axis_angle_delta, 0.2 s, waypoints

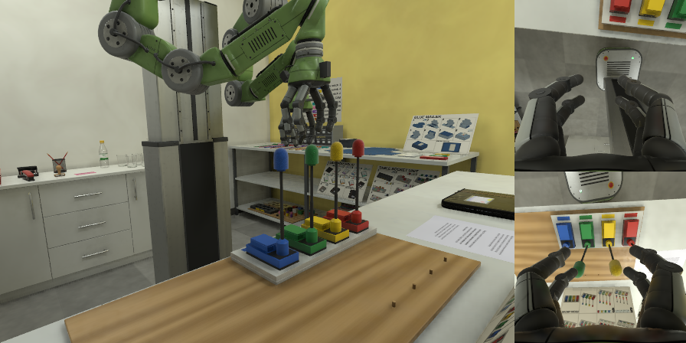R 387 -1 1041, 1 0 -100, 12 99 0, 85, tips 18 -50 146, 18 51 147, -18 45 146, -18 -45 146. L 221 180 993, 0 0 -100, -4 -100 0, 49, tips 18 33 147, 18 -32 147, -18 -32 147, -18 32 147. Base. Camera 775 -579 1057, -69 71 -17, 72 69 -3

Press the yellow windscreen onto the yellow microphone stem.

right position: -5.0 -1.9 0.0; rotation: -0.46 0.89 0.03 0.7; gripper: 8.2; thumb: 0.0 0.2 0.0; index: 0.0 -0.2 0.0; middle: 0.0 0.2 0.0; ring: 0.0 -0.3 0.0
left position: -0.1 0.0 0.0; rotation: 0.74 -0.67 -0.03 0.1; gripper: 5.0; thumb: 0.0 0.0 0.1; index: 0.0 0.0 0.0; middle: 0.0 0.0 0.0; ring: 0.0 0.0 0.0
base: 0.0 0.0 0.0
